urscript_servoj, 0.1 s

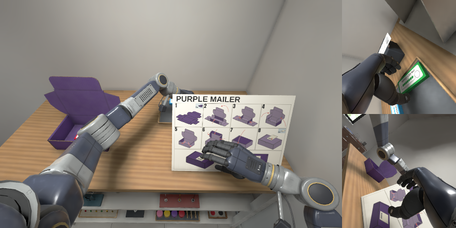R joints 97 30 -97 121 103 -62 -75, 368 -60 143, 37 65 -66, 2 70 71, 60, tips 15 10 124, 21 85 126, 4 85 125, -12 86 121, -27 87 109. L joints 13 70 -58 37 92 -61 -87, 695 48 51, 37 -10 -92, -1 99 -11, 64, tips 15 -7 125, 21 -86 125, 4 -86 125, -12 -87 122, -28 -89 109. Torso joints 529. Base. Head 12 44. Camera 114 17 574, 70 15 -70, 21 -98 0
servoj([1.6880, 0.5285, -1.6879, 2.1063, 1.7929, -1.0849, -1.3043]) # right
rq_move(95) # right
set_thumb([0.015, 0.010, 0.124]) # right
set_index([0.021, 0.085, 0.126]) # right
set_middle([0.004, 0.085, 0.125]) # right
set_ring([-0.012, 0.086, 0.121]) # right
set_little([-0.027, 0.087, 0.109]) # right
servoj([0.2273, 1.2208, -1.0116, 0.6508, 1.5972, -1.0700, -1.5253]) # left
rq_move(85) # left
set_thumb([0.015, -0.007, 0.125]) # left
set_index([0.021, -0.086, 0.125]) # left
set_middle([0.004, -0.086, 0.125]) # left
set_ring([-0.012, -0.087, 0.122]) # left
set_little([-0.028, -0.089, 0.109]) # left
set_torso([0.529])
set_base([0.000, 0.000, 0.0000])
set_head([0.2088, 0.7664])

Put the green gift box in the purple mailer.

servoj([1.6890, 0.5285, -1.6887, 2.1065, 1.7931, -1.0851, -1.3048]) # right
rq_move(96) # right
set_thumb([0.015, 0.009, 0.124]) # right
servoj([0.2300, 1.1715, -0.9700, 0.6234, 1.6317, -1.0516, -1.6036]) # left
set_thumb([0.015, -0.008, 0.124]) # left
